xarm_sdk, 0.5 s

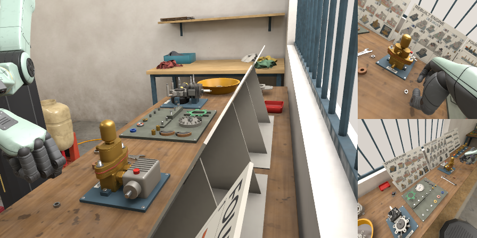R 488 -475 78, 3 13 -99, 100 -1 3, 10, tips 23 36 129, 23 77 131, 8 52 90, -13 48 80. Base. Camera 936 -872 363, -32 89 -32, 95 31 -7
arm.set_servo_cartesian([488.3, -474.6, 77.9, 178.3, -7.7, 89.5])
arm.set_gripper_position(72)
arm.move_thumb(22.5, 35.8, 128.6)
arm.move_index(23.3, 76.9, 130.9)
arm.move_middle(7.9, 52.4, 89.6)
arm.move_ring(-13.2, 48.5, 79.6)
base.move(0.0, 0.0, 0.0)

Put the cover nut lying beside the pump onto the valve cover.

arm.set_servo_cartesian([488.5, -474.6, 34.8, 178.3, -7.7, 89.5])
arm.move_thumb(22.5, 35.7, 128.6)
arm.move_index(22.7, 76.6, 130.5)
arm.move_middle(7.8, 52.3, 89.6)
arm.move_ring(-13.2, 48.3, 80.4)
